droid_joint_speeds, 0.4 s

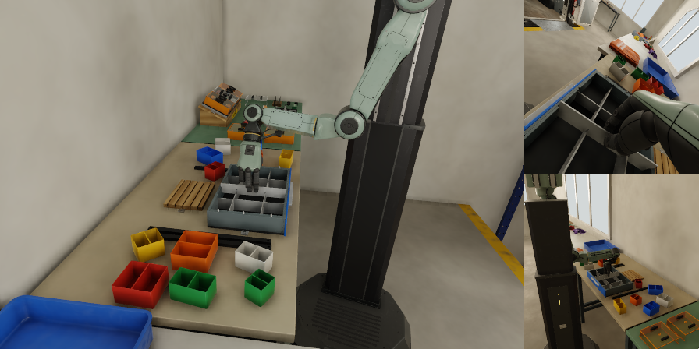R joints 88 11 82 32 -98 -96, 194 -416 76, -9 -1 -100, 97 21 -9, 0, tips 19 49 149, 30 65 150, 8 66 149, -13 52 68. Torso joints 832. Base. Camera 1214 -26 653, -85 -30 -43, -35 94 4

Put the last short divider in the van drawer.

[0.12, 0.09, -0.24, 0.17, -0.03, -0.11, 1.00, 0.000, 0.000, 0.000, 0.000, 0.000, 0.000, 0.000, 0.000, 0.000, 0.000, 0.000, 0.000, 0.000, 0.000, 0.000, 0.000]
